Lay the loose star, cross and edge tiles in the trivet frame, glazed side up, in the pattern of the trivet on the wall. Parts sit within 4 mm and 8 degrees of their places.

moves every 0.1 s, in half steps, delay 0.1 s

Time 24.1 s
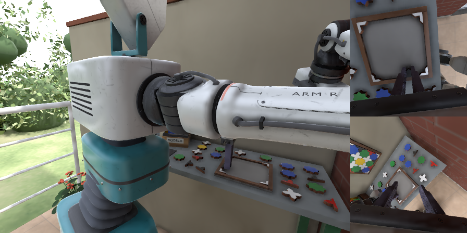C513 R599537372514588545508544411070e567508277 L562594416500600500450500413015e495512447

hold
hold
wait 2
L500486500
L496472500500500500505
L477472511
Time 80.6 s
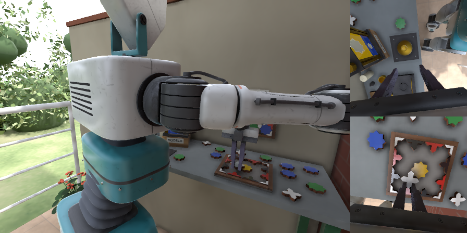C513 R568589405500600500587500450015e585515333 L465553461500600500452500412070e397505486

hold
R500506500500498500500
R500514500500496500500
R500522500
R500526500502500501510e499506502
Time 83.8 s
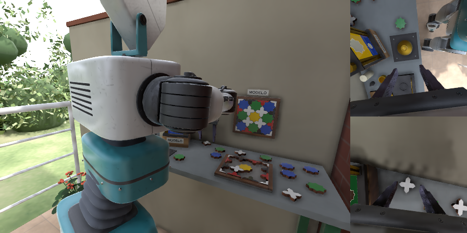C513 R553590490514595529591500458071e542519396 L465553462500600500452500412070e397505486

hold
hold
hold
R500518500
R500534500502502501500
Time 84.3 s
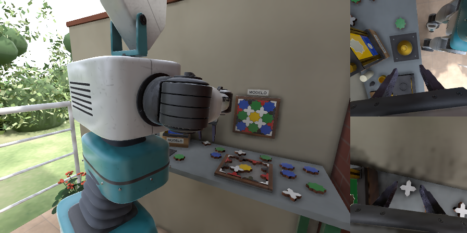C513 R553590491514594530591500458071e542520396 L465553461500600500452500412070e397505486

R498528499502502501460
R500510500500500500460
R500500500500500500460
R498498499500500500460
R500500500500500500490
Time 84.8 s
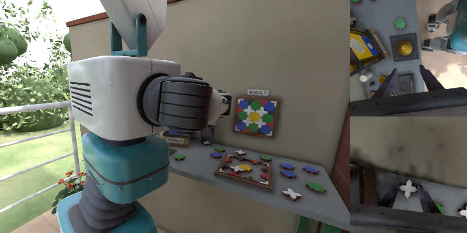C513 R553595491514594530590500457057e542522396 L465553461500600500452500412070e397505486

R500500500500500500490
R500488500500500500490
R502464501
R506456487
R514468462
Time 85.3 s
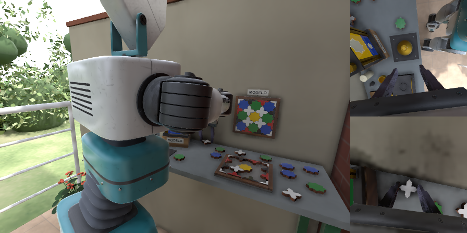C513 R553590491514594530590500457057e545519395 L465553461500600500452500412070e397505486

R527482435500502500500
R534488414499504502500
R538492403
R538498401497502501500
R538502401497504501500
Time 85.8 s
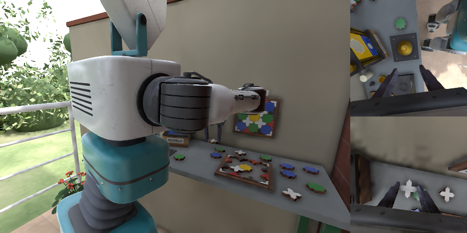C513 R561586470515594531589500455057e569515374 L465553461500600500452500412070e397505486

R538502401
R541500400499504502500
R541502400
R538502401497502501500
R538502401498504499500
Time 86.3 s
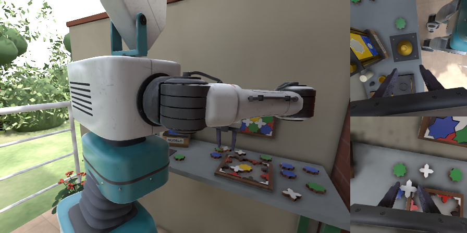C513 R572586443516594530588501453057e583514349 L465553461500600500452500412070e397505486

R535506413
R527512433
R517512459497502501500
R506506483
R502502496
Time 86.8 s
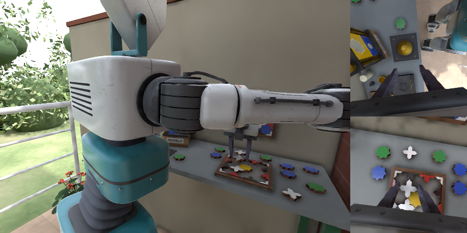C513 R579587426516594529587500451057e585514334 L465553461500600500452500412070e397505486

hold
R500500500
R500504500
R500510500
R502516501
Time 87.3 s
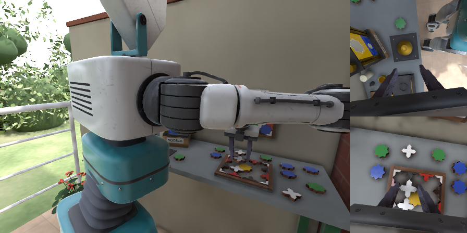C513 R579588425516594529587500450057e585514334 L465553461500600500452500412070e397505486

R502518501
R500514500500502500510
R500506500500502500509
hold
hold
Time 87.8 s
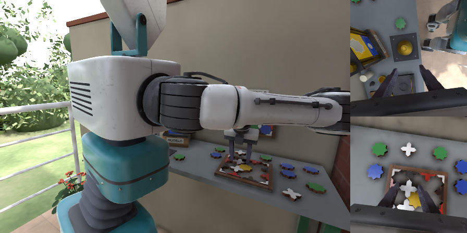C513 R579592425517594529586500450065e585516334 L465553461500600500452500412070e397505486

hold
hold
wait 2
R500490500
R501480503500498500463
R508484521
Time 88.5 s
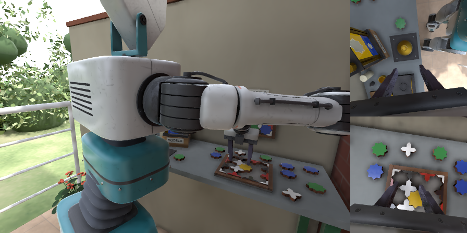C513 R579591425517594529586500450066e585516334 L465553461500600500452500412070e397505486

R518494542
R527498564500498500500
R532498577
R535498581503498499500
R535500581503498499500
